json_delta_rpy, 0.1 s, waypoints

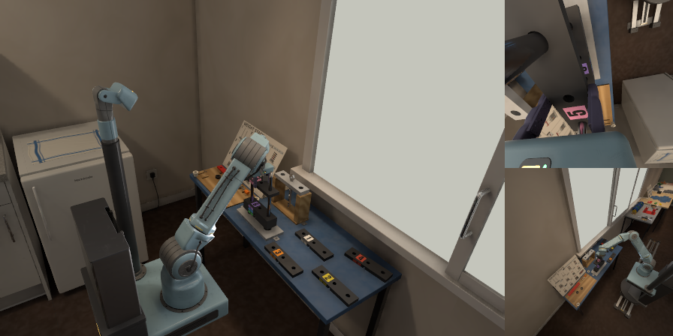R 532 257 226, -1 0 -100, -100 0 1, 55. Base. Camera -249 -862 1108, 48 72 -50, 84 -54 3

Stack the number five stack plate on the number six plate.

{"arm": {"position": {"x": 0.0, "y": 0.0, "z": -50.0}, "rotation": {"roll": 0.2, "pitch": -0.2, "yaw": 0.1}, "grip": 0.22}, "base": {"forward": 0.0, "left": -0.1, "turn_left": 0.0}}
